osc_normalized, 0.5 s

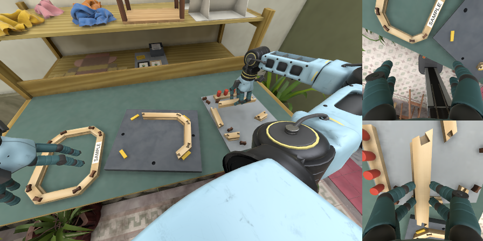R 317 -583 975, 0 0 -100, -91 42 0, 24, tips 19 -20 130, 19 20 130, -19 20 130, -19 -20 130. L 385 149 1106, 0 0 -100, 0 -100 0, 112, tips 19 66 131, 19 -66 131, -19 -66 131, -19 66 131. Base. Head -39 52. Camera 112 -48 1432, 48 -39 -79, -62 -78 0

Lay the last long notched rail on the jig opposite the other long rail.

[-0.006, -0.001, -0.002, 0.000, 0.000, 0.000, 0.84, 0.000, 0.000, 0.000, 0.000, 0.000, 0.000, 0.000, 0.000, 0.000, 0.000, 0.000, 0.000, -0.007, -0.002, 0.003, 0.000, 0.000, 0.000, -1.00, 0.000, 0.000, 0.000, 0.000, 0.000, 0.000, 0.000, 0.000, 0.000, 0.000, 0.000, 0.000, 0.152, 0.309, 0.015, 0.000, 0.000]
